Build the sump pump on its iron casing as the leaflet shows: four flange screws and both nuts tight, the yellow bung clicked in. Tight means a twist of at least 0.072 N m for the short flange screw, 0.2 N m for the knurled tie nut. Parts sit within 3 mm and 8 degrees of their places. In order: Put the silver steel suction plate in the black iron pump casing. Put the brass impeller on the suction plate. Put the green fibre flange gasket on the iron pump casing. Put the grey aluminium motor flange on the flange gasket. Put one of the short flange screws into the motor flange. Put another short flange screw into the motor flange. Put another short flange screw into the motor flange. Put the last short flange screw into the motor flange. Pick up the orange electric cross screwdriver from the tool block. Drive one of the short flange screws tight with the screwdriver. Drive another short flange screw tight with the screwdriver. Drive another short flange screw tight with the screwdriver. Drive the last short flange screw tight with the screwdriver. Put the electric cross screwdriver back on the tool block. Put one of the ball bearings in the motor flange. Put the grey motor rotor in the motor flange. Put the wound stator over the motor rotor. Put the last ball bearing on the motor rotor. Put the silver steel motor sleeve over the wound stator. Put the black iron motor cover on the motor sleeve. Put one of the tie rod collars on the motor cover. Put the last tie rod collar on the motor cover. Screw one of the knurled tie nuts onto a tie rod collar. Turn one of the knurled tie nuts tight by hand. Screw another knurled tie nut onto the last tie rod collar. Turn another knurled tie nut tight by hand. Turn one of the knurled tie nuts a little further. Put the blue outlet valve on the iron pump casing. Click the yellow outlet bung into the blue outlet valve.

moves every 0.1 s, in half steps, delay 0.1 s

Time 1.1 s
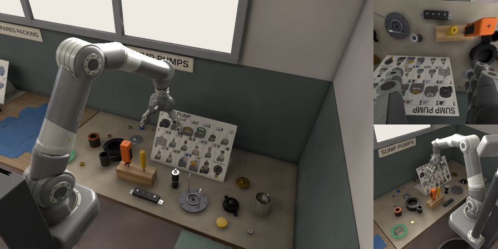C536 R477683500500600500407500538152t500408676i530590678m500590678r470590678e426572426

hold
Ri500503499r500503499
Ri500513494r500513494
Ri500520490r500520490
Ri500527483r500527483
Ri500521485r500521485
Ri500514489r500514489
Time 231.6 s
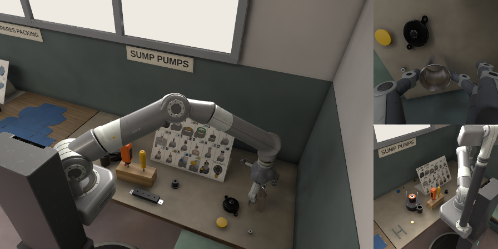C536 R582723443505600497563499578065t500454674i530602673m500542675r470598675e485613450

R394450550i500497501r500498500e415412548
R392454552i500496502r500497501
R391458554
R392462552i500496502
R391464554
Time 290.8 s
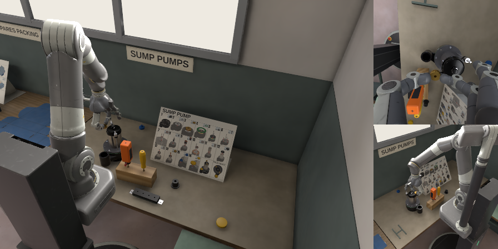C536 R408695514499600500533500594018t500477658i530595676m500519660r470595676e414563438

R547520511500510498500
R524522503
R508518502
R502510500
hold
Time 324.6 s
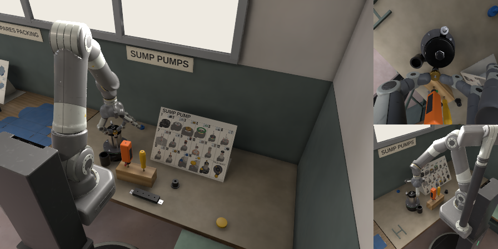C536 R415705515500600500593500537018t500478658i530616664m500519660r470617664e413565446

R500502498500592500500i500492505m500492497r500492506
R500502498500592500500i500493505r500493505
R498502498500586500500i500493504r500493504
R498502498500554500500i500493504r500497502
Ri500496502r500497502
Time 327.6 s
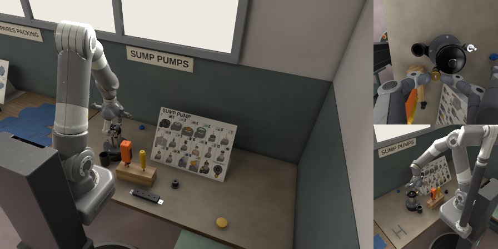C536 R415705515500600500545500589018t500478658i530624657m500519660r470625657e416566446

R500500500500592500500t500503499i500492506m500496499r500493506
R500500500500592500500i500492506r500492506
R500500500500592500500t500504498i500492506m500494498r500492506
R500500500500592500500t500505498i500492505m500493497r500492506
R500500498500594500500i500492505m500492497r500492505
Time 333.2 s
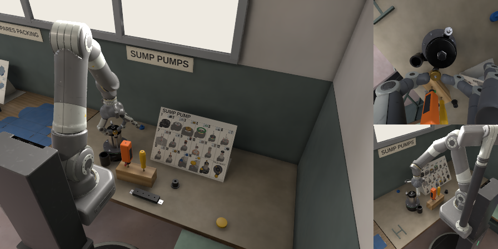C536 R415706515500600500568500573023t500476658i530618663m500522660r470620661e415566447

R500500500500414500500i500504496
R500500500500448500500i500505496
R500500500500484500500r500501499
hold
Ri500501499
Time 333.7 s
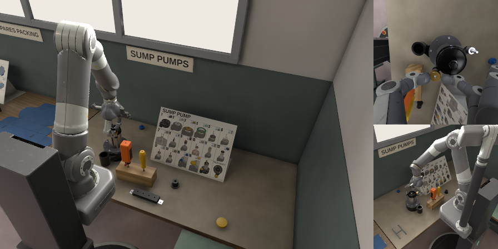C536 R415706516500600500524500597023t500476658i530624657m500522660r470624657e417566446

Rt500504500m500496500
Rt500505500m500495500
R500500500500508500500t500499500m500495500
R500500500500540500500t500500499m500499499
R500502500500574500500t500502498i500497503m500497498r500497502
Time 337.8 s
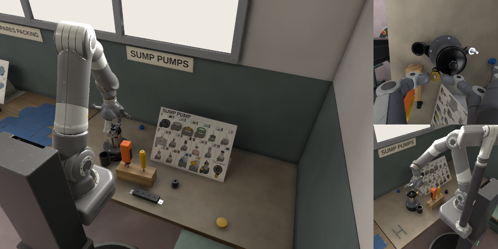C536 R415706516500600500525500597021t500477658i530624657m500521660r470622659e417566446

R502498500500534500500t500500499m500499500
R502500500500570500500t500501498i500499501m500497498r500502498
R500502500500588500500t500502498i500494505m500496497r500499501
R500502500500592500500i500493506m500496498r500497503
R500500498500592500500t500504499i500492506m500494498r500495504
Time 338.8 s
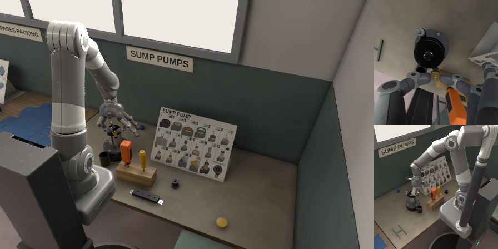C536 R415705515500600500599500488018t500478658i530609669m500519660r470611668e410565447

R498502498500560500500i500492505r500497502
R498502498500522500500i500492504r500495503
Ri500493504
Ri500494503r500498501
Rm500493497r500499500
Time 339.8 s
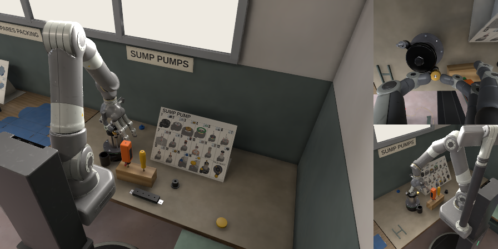C536 R415706515500600500595500470020t500477658i530598674m500520660r470603673e410565447

R502500500500406500500i500511494r500507495
R500498502500408500500m500501500r500508494
R500500502500408500500i500513492r500511492e520502500
R500500502500408500500i500512492r500512491
R502500500500408500500i500512491r500512491
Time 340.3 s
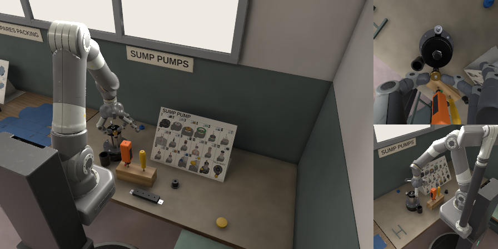C536 R415706515500600500582500557023t500475658i530612667m500522660r470613666e415566446

R500498500500408500500i500509493r500509493
R498500500500410500500i500507495
R500500500500440500500r500503498
R500500500500478500500t500501500
Ri500501499
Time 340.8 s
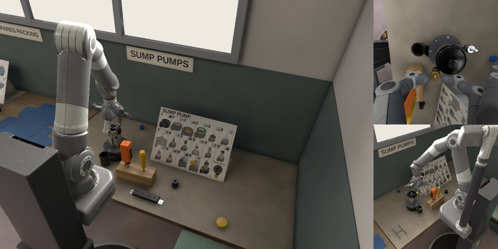C536 R415706516500600500525500597023t500475658i530623658m500522660r470625657e417566446

hold
Rt500502500i500502498m500498500
Rt500505500m500495500
R500500500500506500500
R500500500500534500500t500499500m500495500
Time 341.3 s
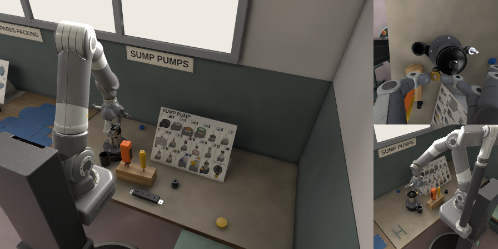C536 R415706515500600500526500597018t500478658i530622660m500520661r470623658e417566446

R502502500500568500500t500501499i500502498m500497498
R500502500500588500500t500502498i500499500m500496497r500498501
R500500498500594500500t500503498i500497502r500496503
R500500498500592500500t500504498i500497502m500496498r500495504
R500500498500592500500i500499501m500495498r500498502
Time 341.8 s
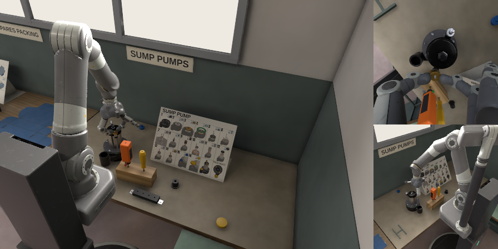C536 R415706516500600500587500549018t500478658i530614666m500519659r470615665e414566446

R500500498500594500500i500499500m500494498r500499501
R500500498500592500500t500504498i500499500m500493497r500498501
R500500498500592500500t500505498i500497502m500492497r500496503
R498500498500590500500i500492505r500496503
R498500498500560500500i500492505r500494504
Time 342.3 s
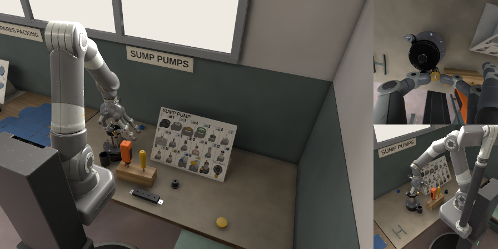C536 R415706515500600500592500462018t500478658i530610668m500519660r470612668e410565447

R498500498500522500500i500492505r500497502
Ri500493504
Rr500498501
Rt500504498i500497501m500493497r500498501
Rt500502499i500501499m500497499r500499500
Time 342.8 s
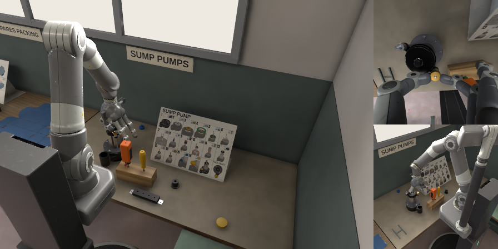C536 R415706515500600500588500453017t500478658i530600674m500519660r470606671e409565447

R498502498500494500500t500499500i500503498m500501500r500502499
R498502498500464500500t500498500m500502500
R500500500500428500500t500497500m500503500
R502500502500412500500i500501500
R502500502500408500500i500502499r500501500
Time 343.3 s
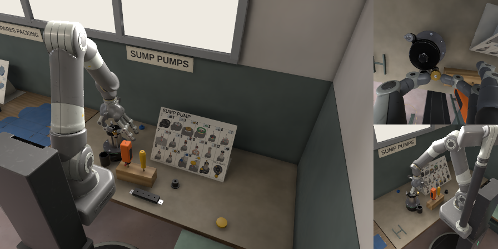C536 R415706515500600500600500496022t500476658i530603673m500521660r470608670e411565447

R500500500500406500500i500511493r500508494
R500500500500408500500i500516489r500511491
R500500502500408500500t500501500i500516489
R500500502500408500500i500511491e522502500
R500500500500408500500i500506495r500506495
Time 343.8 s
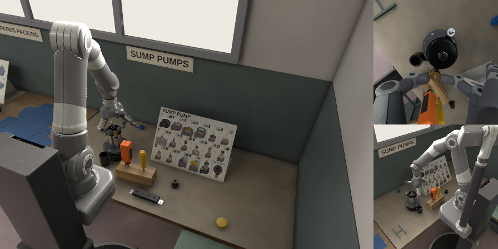C536 R415706516500600500565500576023t500476658i530622660m500522660r470614666e415566446

R500498500500410500500i500503498
R498500500500440500500i500505496r500505496
R500500500500478500500i500503497r500506495
hold
hold
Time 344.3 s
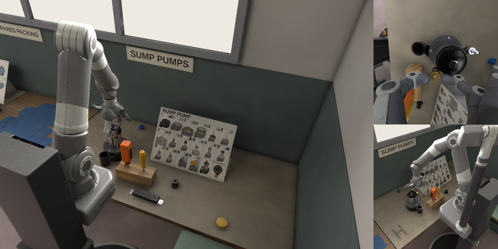C536 R415706516500600500524500597022t500476658i530624657m500522660r470616664e418566446

Rt500502500m500498500r500509493
R500500500500508500500t500505500m500495500
R500500500500542500500
R500500500500576500500t500499500m500495500
R500502500500590500500t500501499i500499501m500498499r500501500
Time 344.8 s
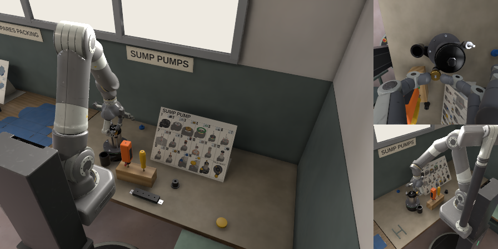C536 R415705515500600500553500585018t500478659i530624657m500519660r470624657e416566446

R500502500500592500500t500502498i500495505m500496497r500495504
R500502498500592502500t500503498i500493506r500493506
R500500498500592500500t500504498i500493506m500495498
R500500498500592500500i500494505r500498501
R500500498500592500500i500493505m500494498r500499501
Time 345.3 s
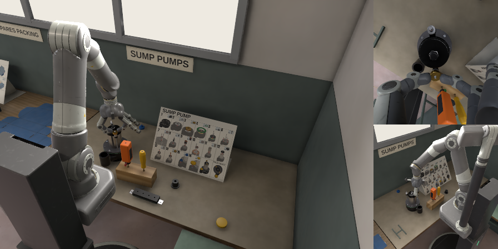C536 R415706516500600500599500511018t500478658i530617664m500519660r470614666e412566447

R501500496500592500500t500505498m500493497r500499501
R499500496500586500500i500495504m500492497r500499501
R498500498500552500500i500492505r500497502
R498500498500516500500r500497502
Ri500495503r500498501
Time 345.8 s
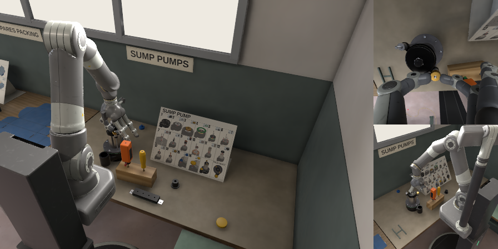C536 R415706515500600500588500453017t500478658i530606671m500519660r470610669e410565447

Ri500495502r500498502
Rt500504498i500497502m500494497
Rt500501499i500501500m500498499r500499500
R498502498498490500500t500499500i500503499m500501500r500501500
R498502498498458500500t500498500i500502499m500502500
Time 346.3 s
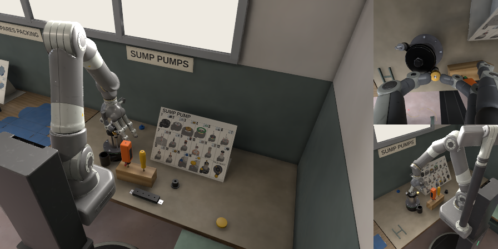C536 R415706515500600500589500455018t500478658i530605672m500519660r470606672e410565447

R500500500500424500500t500497500m500503500
R502500502502410500500
R500500502500408500500i500504497r500504498
R500500500500408500500i500509493r500509493
R500500502500406500500t500501500i500511492r500510492
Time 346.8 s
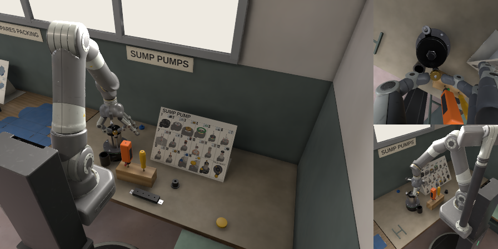C536 R415706515500600500594500535023t500475658i530608670m500522660r470613667e413566447

R500500500500406500500i500514490r500506495
R500500500500408502500i500511491r500506495
R500500500500408500500i500507494
R500498502500414500500r500505496
R498500500500448500500i500502498
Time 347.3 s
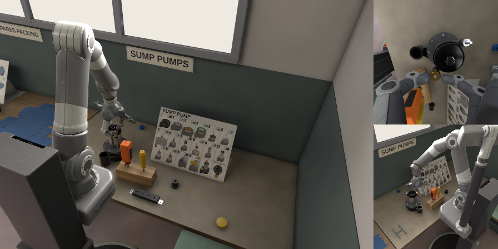C536 R415706516500600500531500595022t500476658i530623658m500522660r470615665e416566446

R500500500500484500500r500505496
Ri500501499r500505496
Rr500505496
Rt500504500m500496500r500507494
Rt500505500m500495500
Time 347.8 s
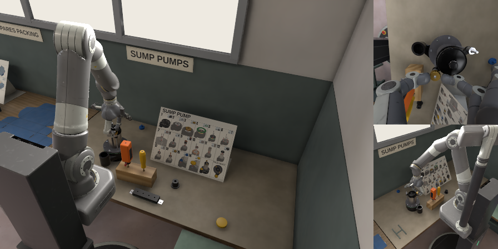C536 R415706516500600500525500597021t500477658i530624657m500521660r470622660e417566446

R500500500500508500500t500501500r500503497
R500500500500542500500m500499499
R500502500500576500500t500502498i500498502m500496498r500499501
R500502500500590500500t500503498i500495505m500496498r500494505
R502500498500592500500i500493506m500495498r500493506
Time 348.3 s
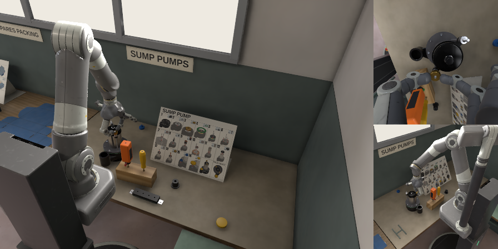C536 R415706516500600500567500574018t500478658i530623658m500519660r470623659e414566447

R500500498500592500500t500504498i500492506r500492506
R500500498500592500500i500492506m500494498r500492506e494500501
R500500498500592500500t500505498i500492506m500493497r500492506
R500500498500592500500i500492505m500492497r500492505
R500500498500592500500i500492505r500492505
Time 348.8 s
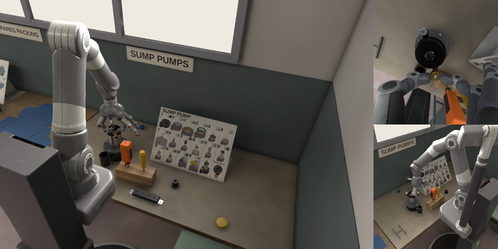C536 R415706515500600500600500493018t500478658i530610668m500519660r470610668e411565447

R498500498500586500500i500492505r500492505
R498502498500554500500t500505497i500492505r500492505
Ri500493504r500493504
hold
hold
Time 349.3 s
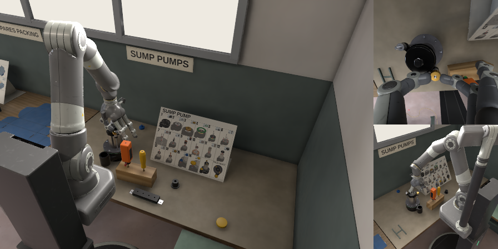C536 R415706515500600500588500453017t500478658i530599675m500519660r470599675e410565447

R500500500500500500500i500498501r500498501
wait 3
Rt500503498m500495498
Rt500501500m500499500
Rt500499500m500501500
Rt500497500m500503500
Rt500496500m500504500
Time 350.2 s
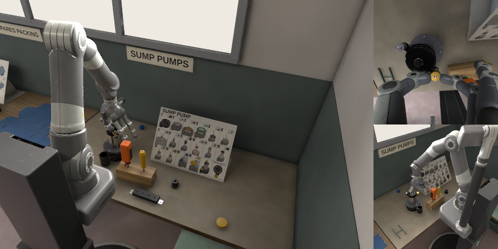C536 R415706515500600500588500453019t500477658i530598675m500520660r470598675e410565447

Ri500506496m500504500r500506496
Ri500516491r500515491
Ri500516490r500520487
R500494500i500515489r500517488
R500482498i500510492r500512491
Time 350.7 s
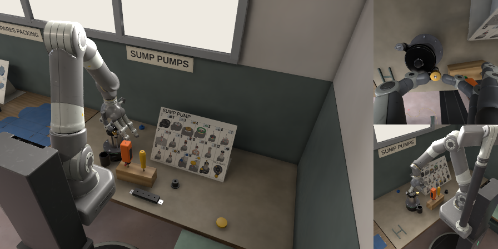C536 R415705515500600500588500453026t500474658i530614665m500524660r470616664e410565446

R500476498500494500500i500510492r500508494
R502480502500484500500
R503486507500472500500i500504497
R507488514500456500500r500501499
R514488521498444500500
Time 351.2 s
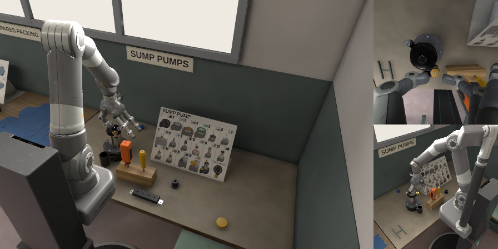C536 R416700517500600501596500474026t500474658i530625657m500524660r470623658e410564444

R517492526498438500500
R518496530500436500500
R520500531502434500500
R520502531502434498500
R522504533500434498500
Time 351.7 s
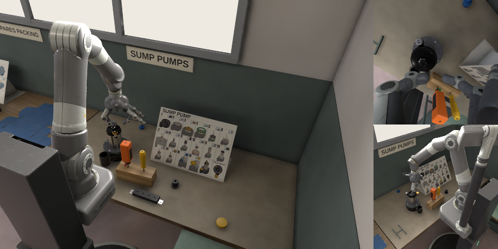C536 R421699525501600501594499535026t500474658i530625657m500524660r470623658e414567449

R522508535500434500500
R521512537502434500500
R526514536502434500500
R526516536500436500500
R525518538502436500500
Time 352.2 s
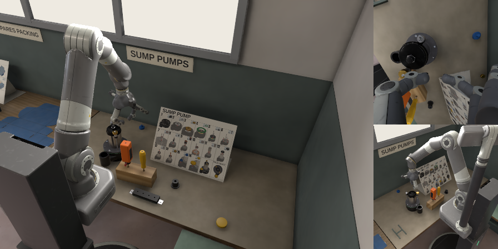C536 R427703535500600501554499584026t500474658i530625657m500524660r470623658e422572457

R525520538502434500500
R525520538502434498500
R527522540502434500500
R529526540502436500500
R531528539502436500500
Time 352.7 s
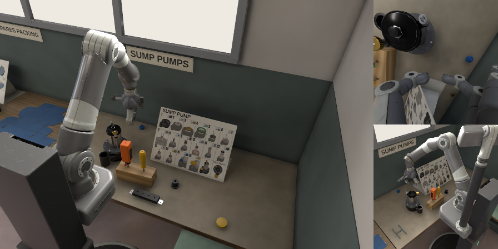C536 R435709546499600502492498600026t500474658i530625657m500524660r470623658e432580466

R529528538502434500500
R531530541502434500500
R531534541502434500500
R531536541502434500500
R533536539502436500500
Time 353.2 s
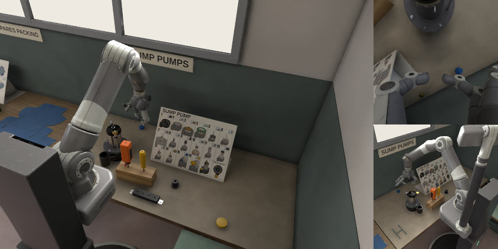C536 R443718557497600501434497575026t500474658i530625657m500524660r470623658e443593475

R535538540502436500500
R533542541502434500500e539564528
R533546539500434500500
R532546535500436500500
R527546530502440500500
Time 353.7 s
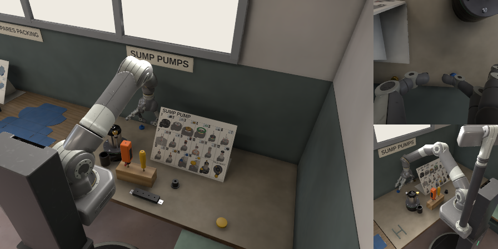C536 R452730568496600498402496521026t500474658i530625657m500524660r470623658e452611484

R522542523502448500500
R513536515502460500500
R506530509502472500500
R503524505502484498500
R502516502
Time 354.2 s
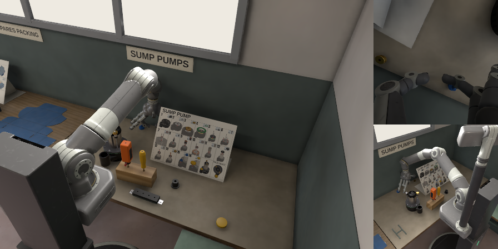C536 R456740572496600498401496486026t500474658i530625657m500524660r470623658e455621488

R500508500500500500500
hold
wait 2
Rt500492505m500508505r500501499
Rt500465514i500498501m500535514r500500499
Rt500432509i500496502m500566512r500497501
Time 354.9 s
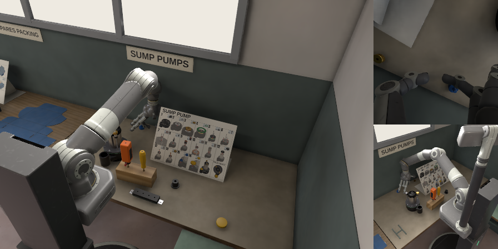C536 R456741572496600498401496486035t500470661i530624657m500529664r470623659e455622488

Rt500419494i500499500m500577497r500501498
Rt500439485i500497501m500555488r500504495
Rm500528488r500506494
Rt500485490m500514492r500506494
Rr500506494
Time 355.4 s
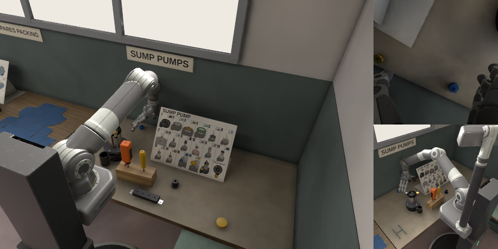C536 R456741572496600498401496486152t500386659i530619660m500613664r470618663e455622488

Rm500504497
hold
hold
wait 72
R511516498
R525530497
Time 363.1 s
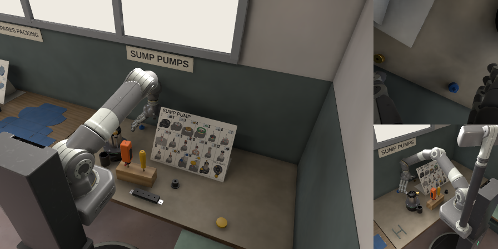C536 R456741572496600498401496486152t500380655i530619660m500618660r470618662e455623488

R536532495r500505494
R540524492500498500500r500505494
R540514492r500505494
R538508491r500505494
R536502491r500505494
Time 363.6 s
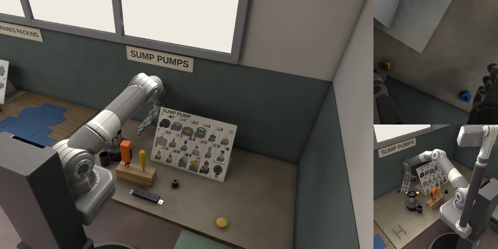C536 R466748571496600498401496485152t500380655i530619660m500618660r470618662e460628488

R534502491r500505494
R526508491r500505494
R515516495r500505494
R507520497r500505494
R498520498r500505494
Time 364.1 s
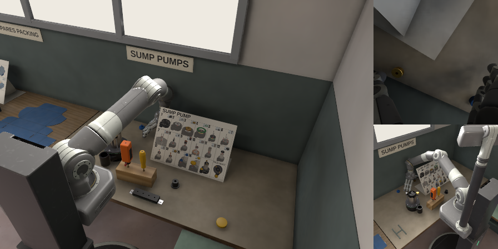C536 R473750569496600498401496485152t500380655i530619660m500618660r470618662e462631487

R492512500r500505494
R486502499r500505494
R482500497r500505494
R482500497r500505494
R484500499r500505494
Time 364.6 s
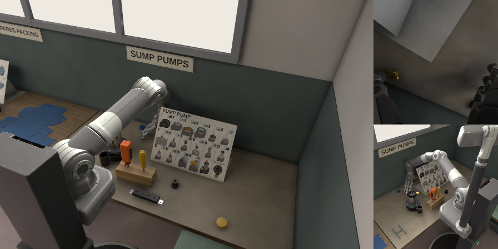C536 R470752568496600498401496485152t500380655i530619660m500618660r470618662e461630487

R484500499r500505494
R482500498r500505494
R484498497
R492498498
R498500500r500505494
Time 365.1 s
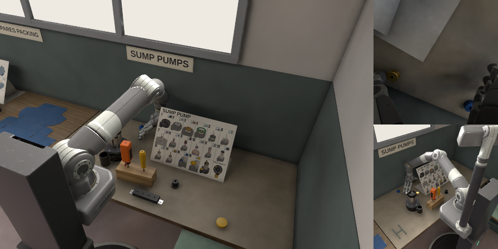C536 R466752568496600498401496485152t500380655i530619660m500618660r470618662e460628487

Rr500505494
Rr500505494
Rr500505494
Rr500505494
Rr500505494
Rr500505494
R498500500r500505494
R493498503500502502500r500505494
R489498504r500505494
R484500501
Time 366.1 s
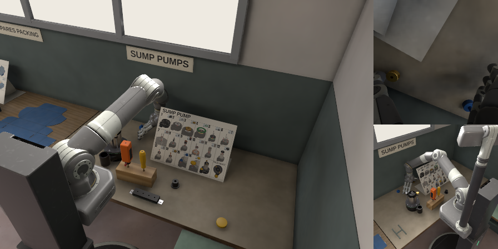C536 R465752568495600498401495486152t500380655i530619660m500618660r470618662e460629488

R480500496r500505494
R480500496
R480500498
R480500496r500505494
R480500496
